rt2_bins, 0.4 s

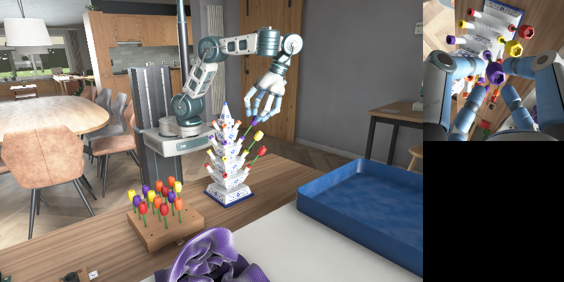R 532 113 1080, -26 -31 -91, 86 -51 -8, 38, tips 0 -28 157, 28 0 157, 0 28 158, -28 0 157. Base. Camera 1204 -551 1306, -78 53 -32, 57 82 -5

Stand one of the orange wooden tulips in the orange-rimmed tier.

0 139 75 135 169 115 112 195 128 128 128 128 128 128 128 128 128 128 128 128 128 128 128
